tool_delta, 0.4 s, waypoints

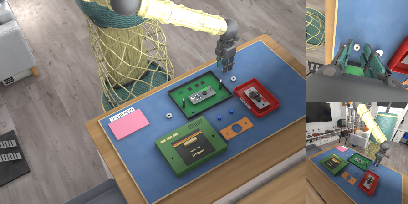R 212 1378 1266, -1 100 0, 48 1 -88, 32. Camera 1429, -7 79 61, 100 9 0

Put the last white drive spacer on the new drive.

R499500517500500500500
